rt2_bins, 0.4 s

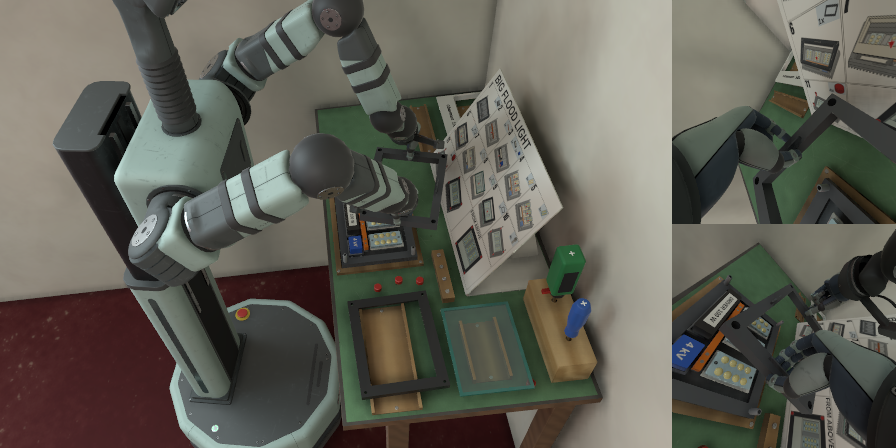R 427 86 884, 0 0 -100, 11 99 0, 14, tips 13 26 104, 17 52 104, 4 52 105, -10 52 103. L 449 285 884, 0 0 -100, -11 -99 0, 6, tips 13 -27 104, 13 -52 105, 5 -38 53, -8 -36 47. Base. Camera 458 -741 1869, -13 62 -77, 99 11 -8

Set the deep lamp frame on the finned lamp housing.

0 116 113 125 129 127 149 255 128 128 128 128 128 128 128 128 128 128 128 128 101 113 125 127 128 149 255 128 128 128 128 128 128 128 128 128 128 128 128 128 128 128
